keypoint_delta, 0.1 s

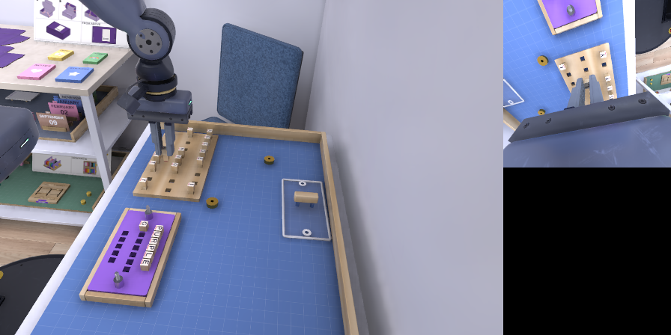R -153 406 595, 0 100 0, -100 0 8, 12. Base. Camera 518, 3 60 80, 100 -5 0

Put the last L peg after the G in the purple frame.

R494500449488500500511500498 B500500500
